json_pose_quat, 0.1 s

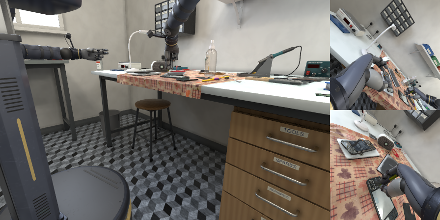R 548 -194 817, 14 8 -99, 87 47 16, 2, tips 15 38 123, 25 56 126, 6 52 124, -10 43 55, -22 41 51. L 470 229 905, 29 -96 0, -96 -29 0, 35, tips 15 -22 124, 24 -72 125, 6 -72 125, -10 -40 66, -22 -39 59. Base. Camera -283 -670 856, 82 49 -29, 52 -86 0
{"right": {"position": [0.548, -0.194, 0.817], "rotation": [0.039, 0.512, 0.855, 0.071], "gripper": 0.002, "thumb": [0.015, 0.038, 0.123], "index": [0.025, 0.056, 0.126], "middle": [0.006, 0.052, 0.124], "ring": [-0.010, 0.043, 0.055], "little": [-0.022, 0.041, 0.051]}, "left": {"position": [0.470, 0.229, 0.905], "rotation": [0.420, 0.568, -0.422, 0.569], "gripper": 0.035, "thumb": [0.015, -0.022, 0.124], "index": [0.024, -0.072, 0.125], "middle": [0.006, -0.072, 0.125], "ring": [-0.010, -0.040, 0.066], "little": [-0.022, -0.039, 0.059]}, "base": [0.000, 0.000, 0.000]}

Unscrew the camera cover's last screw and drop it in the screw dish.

{"right": {"position": [0.547, -0.194, 0.811], "rotation": [0.035, 0.513, 0.855, 0.069], "gripper": 0.000, "thumb": [0.018, 0.052, 0.118], "index": [0.021, 0.043, 0.121], "middle": [0.006, 0.051, 0.124], "ring": [-0.011, 0.044, 0.055]}, "left": {"position": [0.471, 0.229, 0.904], "thumb": [0.016, -0.022, 0.124], "index": [0.024, -0.071, 0.125], "little": [-0.021, -0.039, 0.059]}}
